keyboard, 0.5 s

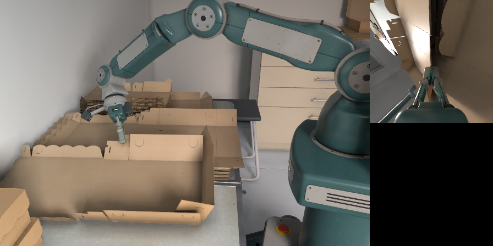R -181 416 774, 23 71 -67, 2 68 73, 0. Base. Camera 499, -1 43 90, 100 2 0

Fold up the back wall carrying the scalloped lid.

> d1 f13 w10 k18 q3 j7
